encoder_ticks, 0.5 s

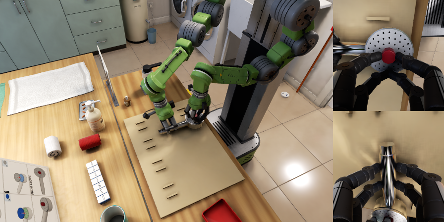R joints -30 38 33 13 49 -105 155, 535 142 31, -18 21 -96, -8 -98 -20, 21, tips 18 -19 146, 18 18 145, -18 18 146, -18 -17 146. L joints -5 -36 71 75 55 -142 57, 410 169 62, 0 0 -100, -100 6 0, 19, tips 19 17 145, 18 -18 145, -18 -4 146, -18 5 145. Torso joints 689. Camera 808 674 825, -29 -60 -75, -89 45 -2
1707,2483,2422,2192,2601,854,3812,21,18,-19,146,18,18,145,-18,18,146,-18,-17,146,1988,1642,2858,2897,2673,435,2696,19,19,17,145,18,-18,145,-18,-4,146,-18,5,145,689

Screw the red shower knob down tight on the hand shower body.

1707,2480,2425,2193,2600,854,3812,6,18,3,136,17,-15,127,-17,-14,129,-17,14,130,1969,1751,2735,2949,2739,355,2001,4,18,-15,126,18,28,115,-18,41,107,-18,-38,108,689
